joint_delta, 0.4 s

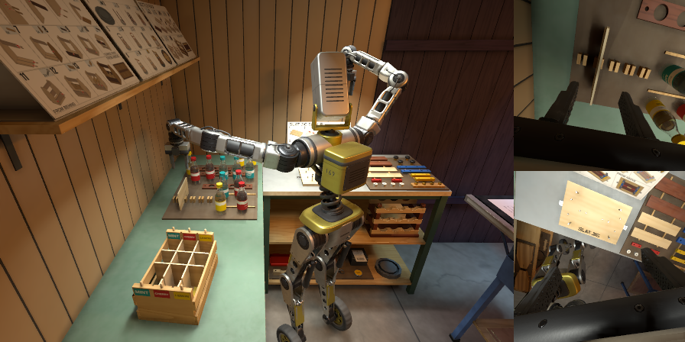R joints 6 138 21 89 -38 111 -164, 301 -357 509, 0 0 -100, 0 -100 0, 110. L joints 107 50 -116 44 -73 89 -42, 532 496 215, 0 0 -100, -56 -83 0, 56. Torso joints 471. Base. Camera -737 859 826, 75 -48 -45, -54 -84 0

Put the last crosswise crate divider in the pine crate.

R500501501500501500501500 L487525499530495477504468
